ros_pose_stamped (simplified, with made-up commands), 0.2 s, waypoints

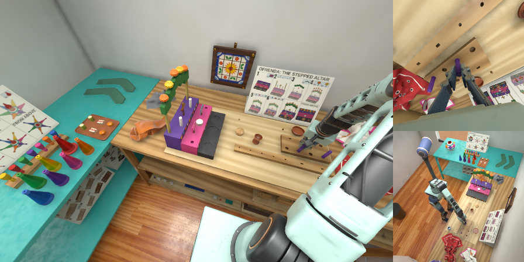R 560 -243 92, 25 -11 -96, 41 91 0, 15. Base. Camera -8 158 752, 59 19 -79, 30 -95 0
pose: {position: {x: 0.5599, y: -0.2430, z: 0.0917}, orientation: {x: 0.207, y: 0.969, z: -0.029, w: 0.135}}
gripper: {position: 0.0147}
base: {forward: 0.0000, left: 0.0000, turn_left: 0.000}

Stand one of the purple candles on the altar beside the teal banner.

pose: {position: {x: 0.5690, y: -0.2004, z: 0.1330}, orientation: {x: 0.207, y: 0.969, z: -0.029, w: 0.135}}
gripper: {position: 0.0000}
base: {forward: 0.0000, left: 0.0003, turn_left: 0.000}
